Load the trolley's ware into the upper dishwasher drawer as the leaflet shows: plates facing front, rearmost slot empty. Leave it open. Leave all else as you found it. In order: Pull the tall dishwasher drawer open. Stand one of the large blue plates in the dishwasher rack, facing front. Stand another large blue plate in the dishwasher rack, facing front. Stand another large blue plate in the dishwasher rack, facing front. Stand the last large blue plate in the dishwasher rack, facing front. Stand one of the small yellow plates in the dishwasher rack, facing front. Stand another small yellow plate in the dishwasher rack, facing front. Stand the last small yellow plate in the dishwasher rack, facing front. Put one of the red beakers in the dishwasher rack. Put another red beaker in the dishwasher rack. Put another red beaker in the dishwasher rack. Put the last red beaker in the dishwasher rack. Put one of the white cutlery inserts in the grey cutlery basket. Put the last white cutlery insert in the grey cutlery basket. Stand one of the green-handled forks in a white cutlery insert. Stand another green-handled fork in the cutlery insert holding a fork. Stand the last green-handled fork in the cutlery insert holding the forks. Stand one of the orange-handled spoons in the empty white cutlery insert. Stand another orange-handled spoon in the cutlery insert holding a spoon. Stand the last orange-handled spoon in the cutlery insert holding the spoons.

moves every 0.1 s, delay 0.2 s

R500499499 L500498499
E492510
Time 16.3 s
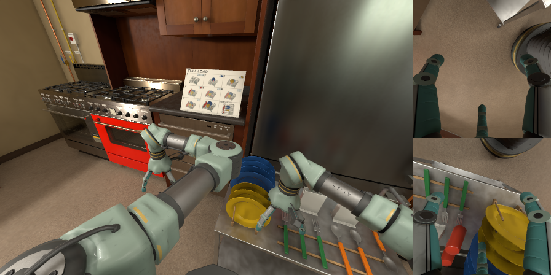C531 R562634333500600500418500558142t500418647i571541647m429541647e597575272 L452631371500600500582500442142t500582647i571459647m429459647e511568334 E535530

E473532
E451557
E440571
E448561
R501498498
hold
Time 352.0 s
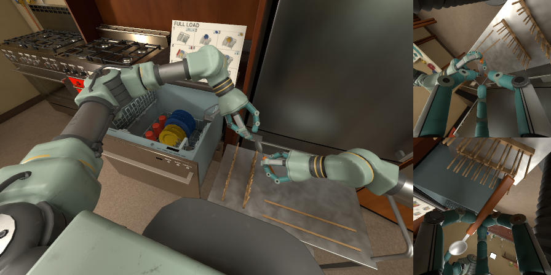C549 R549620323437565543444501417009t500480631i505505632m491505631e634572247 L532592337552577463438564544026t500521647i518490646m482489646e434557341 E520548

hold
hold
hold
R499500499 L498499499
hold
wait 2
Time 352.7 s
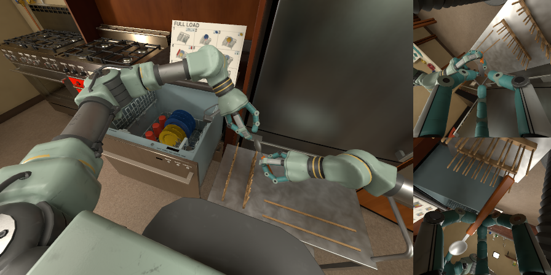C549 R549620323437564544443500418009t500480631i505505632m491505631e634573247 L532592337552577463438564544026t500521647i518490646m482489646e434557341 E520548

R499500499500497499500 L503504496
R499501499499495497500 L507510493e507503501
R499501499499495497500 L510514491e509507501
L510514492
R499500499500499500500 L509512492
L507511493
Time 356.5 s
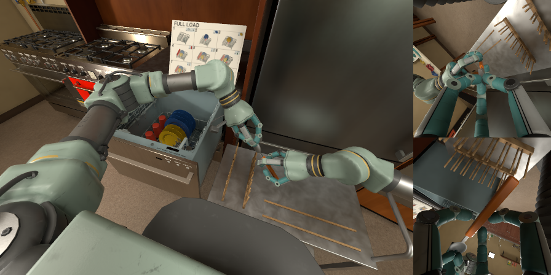C549 R549621323437566540447501415030t500472632i518511632m482511632e633572248 L537600333552577463438564544001t500509647i506494645m493495645e437560342 E520548

R521485478t500501500 L472489524506511502500
R523488470 L475488525509516503500
R525492465 L478488526511518503500
R523496465 L481489525511519503500
R519497471 L481489525511520504500
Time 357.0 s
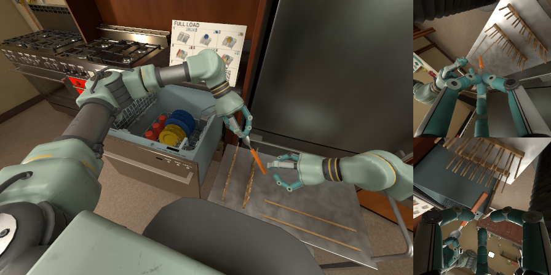C549 R556616316437566540447501415033t500475633i521512633m479513633e638568239 L528597341547580462442560555001t500509647i506494645m493495645e434557341 E520548

R511498480 L481489524511520504500
R505498490 L480489524512520504500
L479489525512519503500
L479490525512520503500
L480489524511520504500
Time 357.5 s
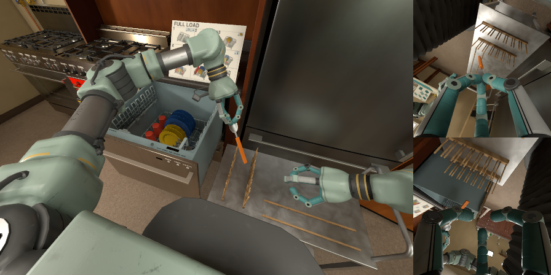C549 R563616305437566540447501415033t500475633i521512633m479513633e641565224 L519592353531588465459546579001t500509647i506494645m493495645e438551342 E520548

L481489523511520504500
L480489523511519504500
R499499499 L479490524512519503500
L477491525512520503500
L474492526512520504500
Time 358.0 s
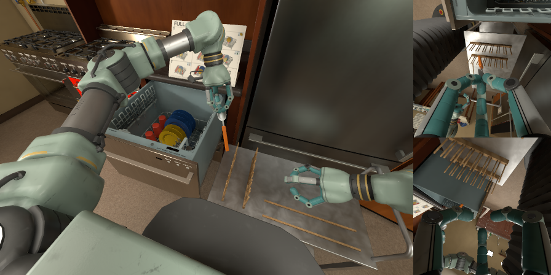C549 R563615305437566540447501415033t500475633i521512633m479513633e641565224 L510588365517595474485529594001t500509647i506494645m493495645e442545342 E520548

L470493528511520504500
L464496531511519504500
L459501532511518503500
L453509533511517503500
L455522530509515503500
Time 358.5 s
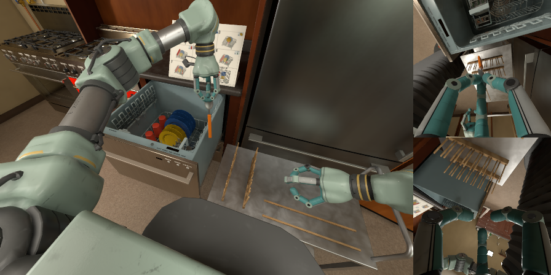C549 R563616305437566540447501415033t500475633i521512633m479513633e641565224 L498586378505599487514512598001t500509647i506495645m493495645e441544342 E520548

L462538524507512502500
L474551516504507501500
L484559508
L491562503501501500500
L494563500
